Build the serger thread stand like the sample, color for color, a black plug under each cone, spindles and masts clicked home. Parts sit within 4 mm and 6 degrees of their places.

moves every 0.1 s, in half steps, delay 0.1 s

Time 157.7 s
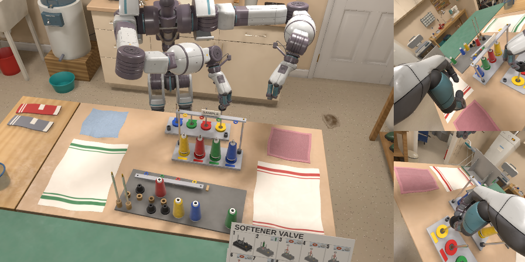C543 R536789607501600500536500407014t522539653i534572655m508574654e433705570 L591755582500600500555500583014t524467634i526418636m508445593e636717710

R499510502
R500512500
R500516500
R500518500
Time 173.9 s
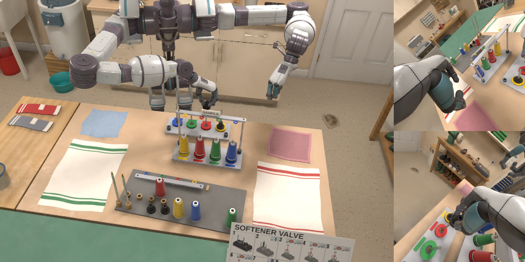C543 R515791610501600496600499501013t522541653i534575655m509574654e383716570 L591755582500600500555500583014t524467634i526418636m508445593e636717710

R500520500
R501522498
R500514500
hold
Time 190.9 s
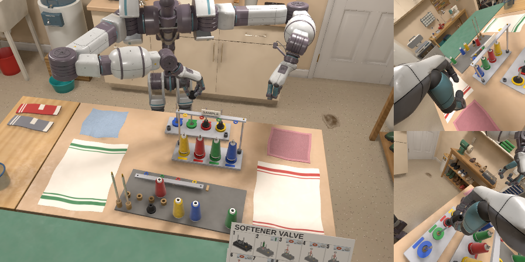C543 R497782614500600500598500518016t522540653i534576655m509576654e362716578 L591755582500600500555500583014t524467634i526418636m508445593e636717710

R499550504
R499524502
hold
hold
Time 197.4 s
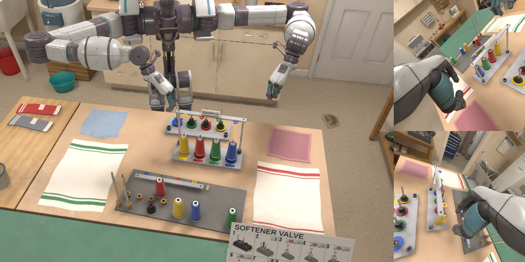C543 R465761568501600502566501425035t522530653i533585655m509585655e331705599 L591755582500600500555500583014t524467634i526418636m508445593e636717710

R467522420499540502500e501504498
R469524421497540501500e507506494
R473528421499540502500
R476530420499540502500
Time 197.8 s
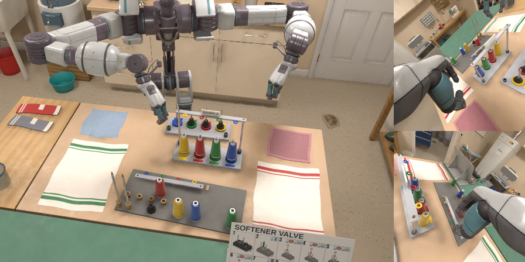C543 R458765553502600501545501411035t522530653i533585655m509585655e331706599 L591755582500600500555500583014t524467634i526418636m508445593e636717710

R480532419499540502500
R484536421497540503500e533510472
R488538422497540503500e538510468
R489540423499540502500e541512467
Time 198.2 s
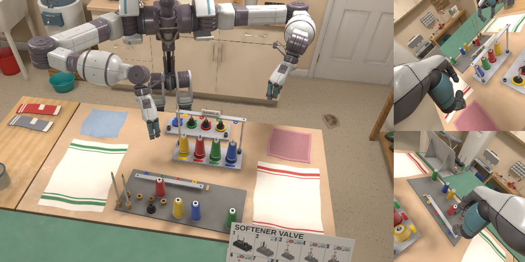C543 R454771537501600501518501402035t522530653i533585655m509585655e336709595 L591755582500600500555500583014t524467634i526418636m508445593e636717710

R493546424499542502500e547518463
R496546423499542502500e551518462
R500546423499540502500e556520462
R500550425499540502500e560524461
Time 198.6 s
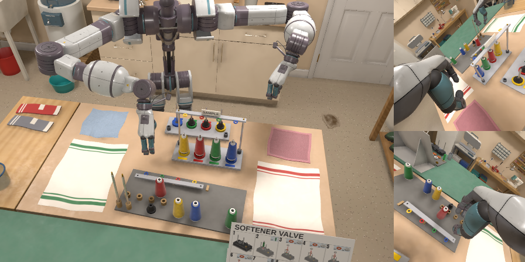C543 R452780521501600501488501401035t522530653i533585655m509585655e345712588 L591755582500600500555500583014t524467634i526418636m508445593e636717710

R501550425499540504500e563526460
R503552426499540502500e567526462
R505552427499540502500e570528463
R504552424497540501500e573530466
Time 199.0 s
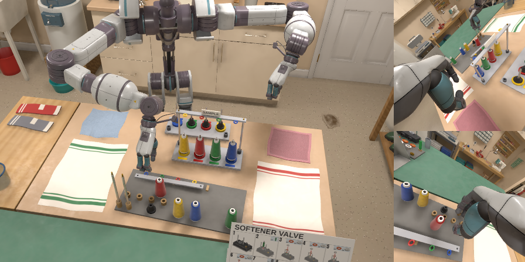C543 R452790505501600501460501408035t522530653i533585655m509585655e357717580 L591755582500600500555500583014t524467634i526418636m508445593e636717710

R503560422499540502500e580536467
R502564417499538502500e585540469
R504574420499530502500e584544473
R505576427497520501500
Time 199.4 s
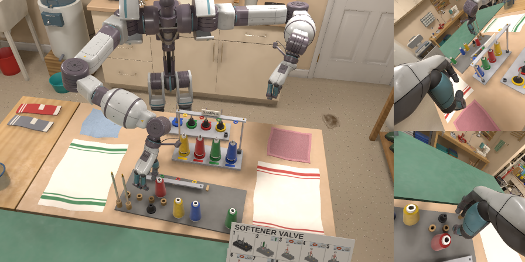C543 R452801488501600501436501423035t522530653i533585655m509585655e372723574 L591755582500600500555500583014t524467634i526418636m508445593e636717710

R505566450497510501500
R504548474497504501500
R502524490
hold
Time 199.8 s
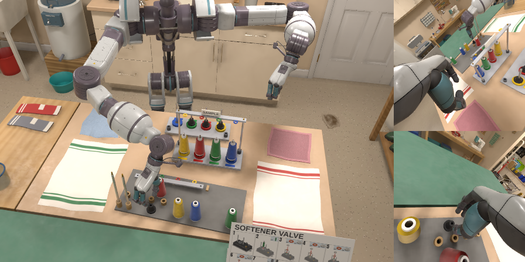C543 R452813479501600500431501428035t522530653i533585655m509585655e383731571 L591755581500600500555500583014t524467634i526418636m508445593e636717710

hold
hold
hold
hold
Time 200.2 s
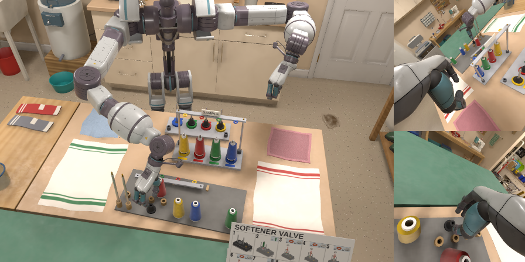C543 R452813479500600500431500428035t522530653i533585655m509585655e384732571 L591755582500600500555500583014t524467634i526418636m508445593e636717710

R501514498
R501528496502500501500
R501550498e518522498
R501560498e517524500
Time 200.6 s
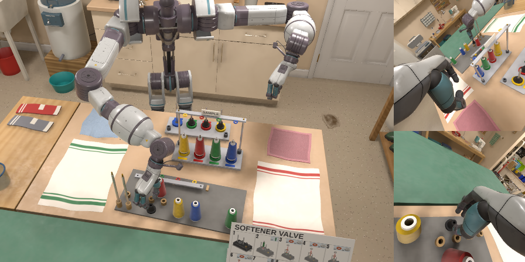C543 R452819478500600501431500428035t522530653i533585655m509585655e386735571 L591755582500600500555500583014t524467634i526418636m508445593e636717710

R500554500e513524501
R502536501
R500514500
hold
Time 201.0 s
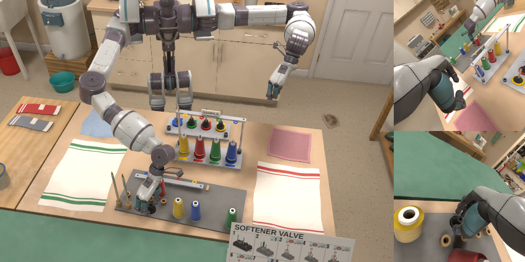C543 R452827478500600501431500427035t522530653i533585655m509585655e388739571 L591755581500600500555500583014t524467634i526418636m508445593e636717710

hold
hold
Rt500500501i500498500m500498500
Rt500504501i500495500m500494500
Ri500495500
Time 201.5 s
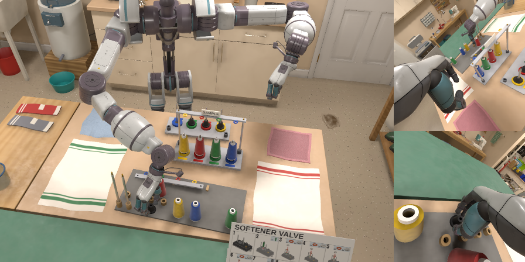C543 R452827478500600500431500427034t522530653i533584655m509584655e388739571 L591755582500600500555500583014t524467634i526418636m508445593e636717710

Rt500506500i500495500m500494500
Rt499506500i500495500m500494500
Rt499505500i500495500m500494500
Rt500505500i500495500m500494500
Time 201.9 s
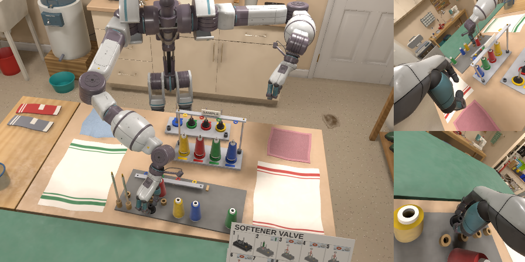C543 R452827478500600500431500427020t521537654i533578655m509577655e388739571 L591755582500600500555500583014t524467634i526418636m508445593e636717710

Rt500500499i500494500m500499499
Ri500497500m500500499
Rt500508498i500498499m500496498
Rt501514497i500498498m500494498
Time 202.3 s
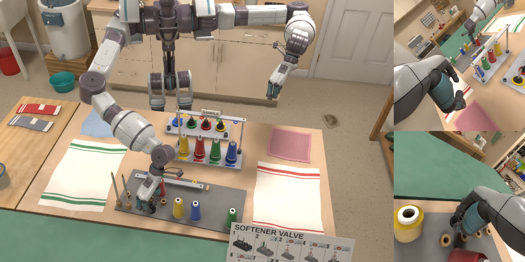C543 R452827478500600500431500427019t521535653i534574655m509575655e388739571 L591755582500600500555500583014t524467634i526418636m508445593e636717710

Rt501511498i500499499
R500498500t501511498i499497499
R500484500i499496499m499494498
R499466504
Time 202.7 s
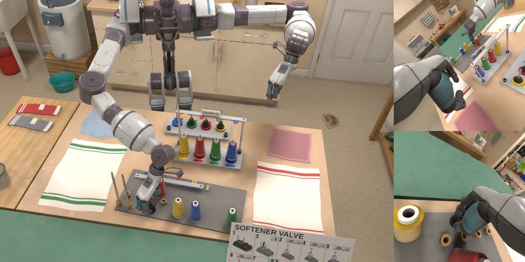C543 R452826478500600500431500427016t522538654i534575655m510575655e387738571 L591755582500600500555500583014t524467634i526418636m508445593e636717710

R496436520500494500500
R495420541500484500500e441450509
R492414559500474500500t500511497i499495498m500493497e421442516
R490424569500466500500t501512497i499494498e413448524
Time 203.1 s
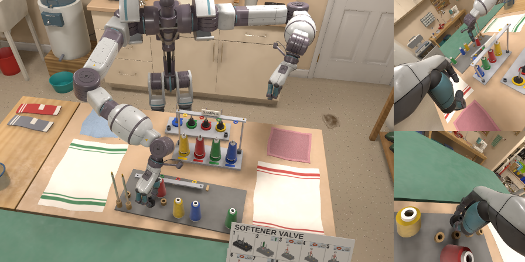C543 R452816482500600500435500424016t522538654i534575655m509575655e381732572 L591755581500600500555500583014t524467634i526418636m508445593e636717710

R491438567500460500500t501513496m500492497e414458527
R492446559501458498500t501514496m499492497e420464529
R493456557503460499500e427470532
R493456557503460499500e430472535
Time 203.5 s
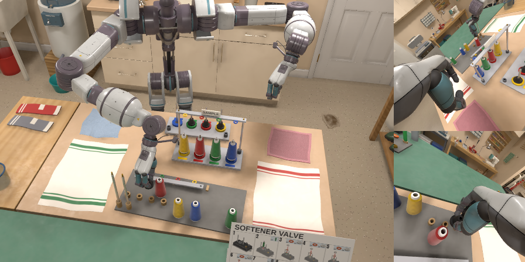C543 R450801497500600499460499408016t522539653i534575654m509575655e360722579 L591755582500600500555500583014t524467634i526418636m508445593e636717710

R493454557501458498500e432472536
R491460561501458498500e434478536
R493462562503458499500e438480538
R494458558501460498500e441478541
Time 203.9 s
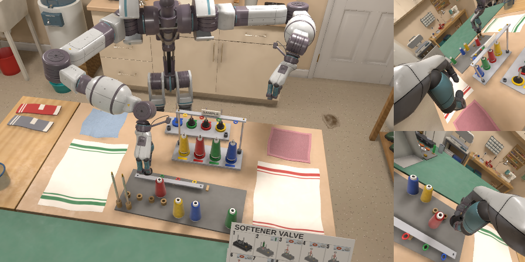C543 R448793509500600499488499401016t522539653i534575654m509575655e346717586 L591755582500600500555500583014t524467634i526418636m508445593e636717710

R496460559500460500500
R496464561500458500500
R497464561503458499500
R497462561503460499500
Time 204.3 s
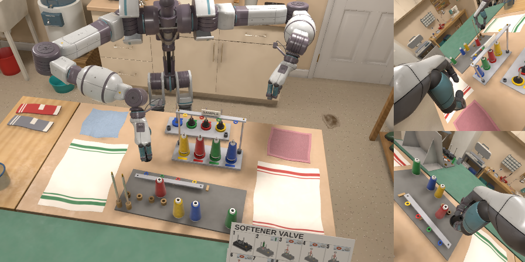C543 R447785522499600499517499402016t522539653i534575654m509575655e335713595 L591755582500600500555500583014t524467634i526418636m508445593e636717710

R499464562501460498500e457480539
R501468563501458498500
R501468563503458499500
R503466563503460499500
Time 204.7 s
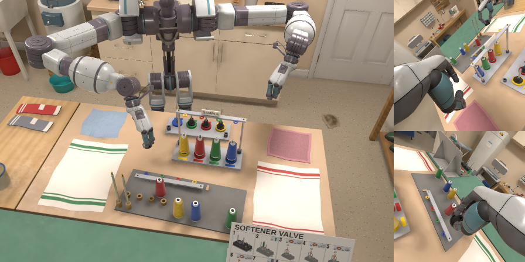C543 R447778535500600499545499411016t522539653i534575654m509575655e327710602 L591755582500600500555500583014t524467634i526418636m508445593e636717710

R505468564501460498500
R507472565501460498500
R509474564502458501500e480486524
R511474565502458501500e483484521
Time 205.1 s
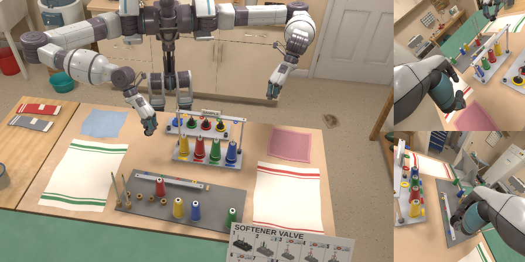C543 R448772546500600499566499425016t522539653i534575654m509575655e322709607 L591755582500600500555500583014t524467634i526418636m508445593e636717710

R513474565503460499500e486488518
R515480566503460499500e489498513
R516480564501458498500e494496509
R519482566501458498500
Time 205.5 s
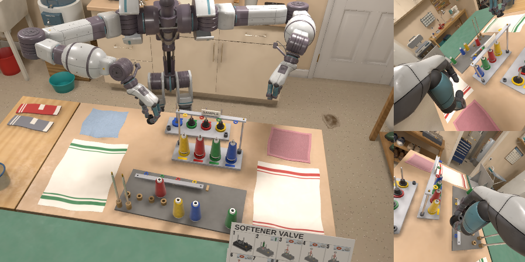C543 R451767562500600499587500450016t522539653i534575654m509575655e319707612 L591755582500600500555500583014t524467634i526418636m508445593e636717710

R521484566502460501500
R523488567502460501500
R526490564502460501500
R530494566503458499500
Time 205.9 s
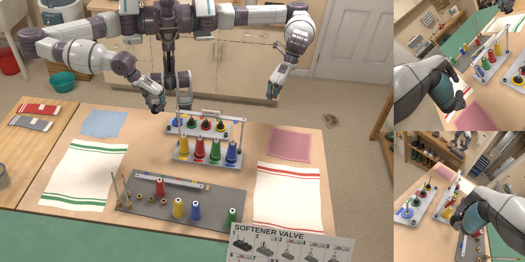C543 R454764574500600498596500474016t522539653i534575654m509575655e320706611 L591755582500600500555500583014t524467634i526418636m508445593e636717710

R533498564503458499500e523498475
R533500563502460501500e527494470
R533502563502460501500
R533504563502460501500
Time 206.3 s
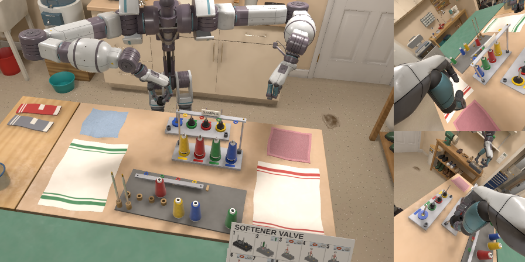C543 R460763587500600499600500503016t522539653i534575654m509575655e324706607 L591755582500600500555500583014t524467634i526418636m508445593e636717710

R533506563503460499500
R534508561501460498500
R532518562500458500500e545508457
R532524562500458500500e552510456
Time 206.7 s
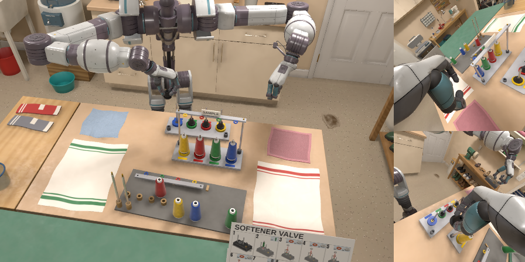C543 R468765602500600499594500535016t522539653i534575654m509575655e334708597 L591755582500600500555500583014t524467634i526418636m508445593e636717710

R535540563502460501500e556520451
R535560563502462501500e560534451
R528582550502470501500e553546458
R519588533501480498500e539550472
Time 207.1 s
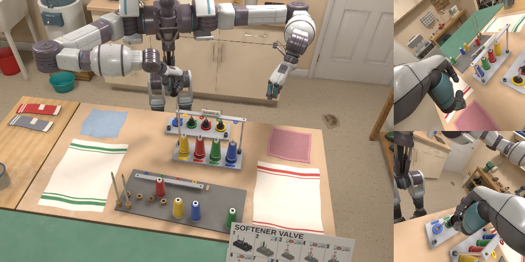C543 R475775615500600499580501560016t522539653i534575654m509575655e346714587 L591755582500600500555500583014t524467634i526418636m508445593e636717710

R508576518501490498500e520542486
R502550507
R499522502
R499510502500500500500
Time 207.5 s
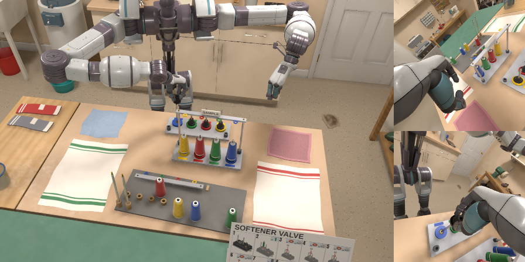C543 R477788618500600500576500565016t522539653i534575654m509575655e349721585 L591754581500600500555500583014t524467634i526418636m508445593e636717710

R500500500
hold
hold
hold
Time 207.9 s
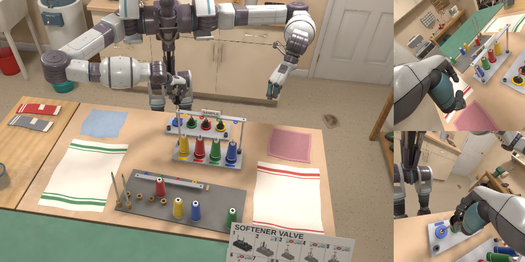C543 R477789618500600500576500565016t522539653i534575654m509575655e349721585 L591755582500600500555500583014t524467634i526418636m508445593e636717710

R494502498
R491506496
R493508497499500497500t500513496i499494498
R498508499
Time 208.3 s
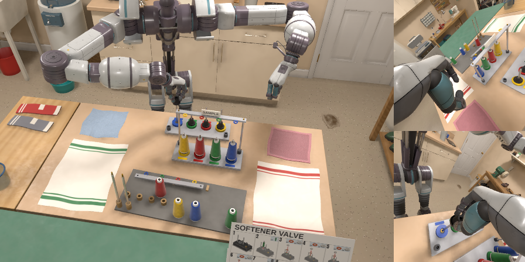C543 R476790617500600500576500565016t522539653i534575654m509575655e347722586 L591755582500600500555500583014t524467634i526418636m508445593e636717710

R500510500500500500500
R500514500
R500520500
R500522500
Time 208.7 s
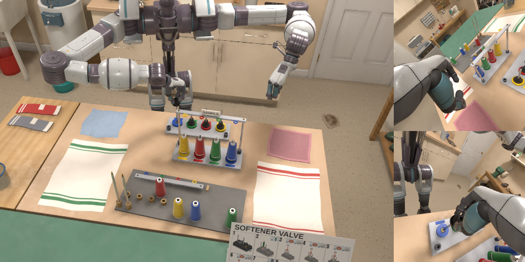C543 R475792617501600499576500565016t521539653i534574654m509575655e347723586 L591755582500600500555500583014t524467634i526418636m508445593e636717710

hold
R498504499
hold
hold
